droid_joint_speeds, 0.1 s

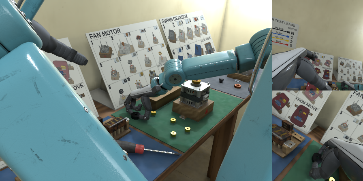R joints 39 7 -56 53 19 -37 50, 546 -42 -2, -1 26 -97, 100 4 0, 18, tips 17 23 106, 17 68 107, 7 44 72. L joints -2 23 50 129 82 -86 33, 357 351 372, 32 -80 -50, -95 -30 -13, 96, tips 15 12 123, 21 -106 124, 4 -106 125. Torso joints 475. Base. Camera 6 528 484, 62 -65 -43, -72 -69 2

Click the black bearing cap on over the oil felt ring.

[0.00, 0.00, 0.00, -0.01, 0.00, 0.00, 0.00, 0.97, 0.010, 0.020, -0.012, 0.008, -0.037, -0.005, 0.000, 0.000, -0.013, 0.00, 0.00, 0.00, 0.00, 0.00, 0.00, 0.00, 0.00, 0.000, 0.000, 0.000, 0.000, 0.000, 0.000, 0.000, 0.000, 0.000, 0.000, 0.000, 0.000, 0.00]
